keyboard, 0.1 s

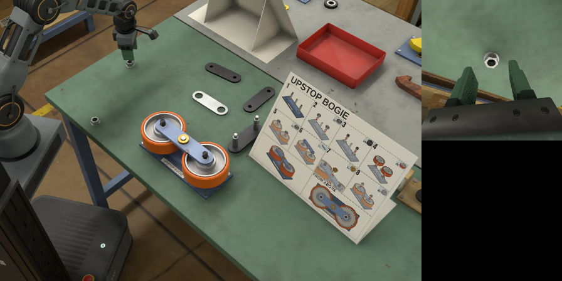R -294 1161 1359, 0 100 1, -8 1 -100, 51. Base. Camera 1229, 0 78 63, 100 0 0

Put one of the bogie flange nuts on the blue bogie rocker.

> a1 f6 q1
